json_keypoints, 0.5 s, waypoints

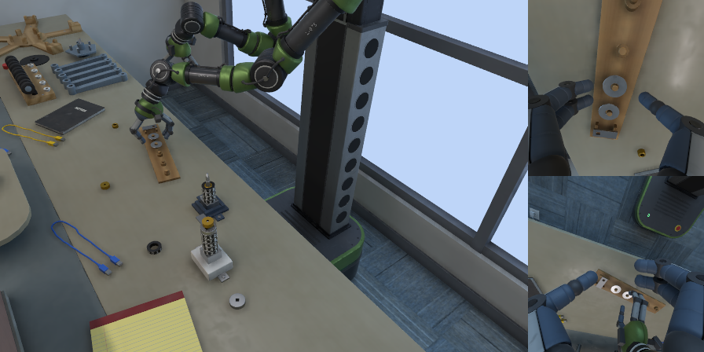R 322 -339 173, 0 0 -100, -43 90 0, 46, tips 0 -32 129, 12 31 130, -12 31 130. L 501 -227 46, 0 1 -100, 99 -13 0, 61, tips 0 40 138, 12 -38 139, -12 -38 139. Base. Camera 908 947 848, -46 -62 -63, -81 59 1
{"right": {"points": [322.4, -339.5, 292.5, 336.0, -369.0, 172.4, 307.8, -309.6, 172.6], "thumb": [0.0, -32.0, 129.3], "index": [11.5, 30.7, 130.4], "middle": [-11.5, 31.0, 130.4]}, "left": {"points": [500.9, -227.9, 165.5, 540.5, -232.3, 45.4, 460.6, -222.0, 45.7], "thumb": [0.0, 39.7, 138.2], "index": [11.5, -37.7, 139.3], "middle": [-11.5, -38.2, 139.5]}, "base": [0.0, 0.0, 0.000]}

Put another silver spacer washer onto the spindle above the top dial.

{"right": {"points": [322.4, -339.5, 292.5, 335.9, -368.8, 172.4, 308.0, -309.9, 172.6], "thumb": [0.0, -32.0, 129.0], "middle": [-11.5, 31.1, 130.3]}, "left": {"points": [499.1, -226.3, 135.5, 529.6, -229.8, 15.5, 468.2, -222.1, 15.6], "thumb": [0.0, 29.4, 129.5], "index": [11.5, -27.9, 130.5], "middle": [-11.5, -28.9, 130.7]}, "base": [0.1, -0.2, 0.000]}
